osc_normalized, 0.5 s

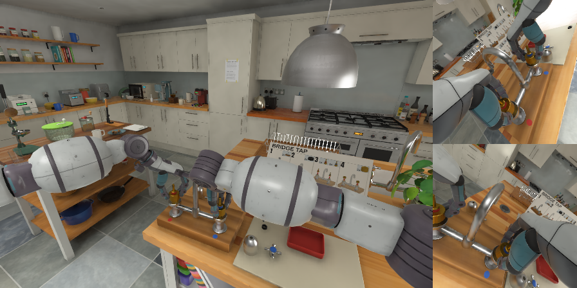R 683 244 145, 0 0 -100, 100 -6 0, 33, tips 21 30 153, 30 84 155, 6 82 154. L 685 443 146, 0 0 -100, -78 63 0, 33, tips 22 -31 153, 30 -86 154, 5 -83 154. Base. Head 23 22. Camera 165 36 619, 85 36 -38, 39 -92 0

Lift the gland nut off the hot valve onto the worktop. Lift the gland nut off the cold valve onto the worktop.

[0.000, -0.002, 0.005, 0.000, 0.000, 0.000, 0.70, 0.000, 0.019, -0.006, -0.003, -0.013, -0.001, 0.000, -0.011, -0.009, -0.003, 0.004, -0.007, 0.000, 0.000, 0.000, 0.71, 0.000, 0.000, 0.000, 0.000, 0.000, 0.000, 0.000, 0.000, 0.000, 0.000, 0.000, 0.000, 0.000, 0.000]
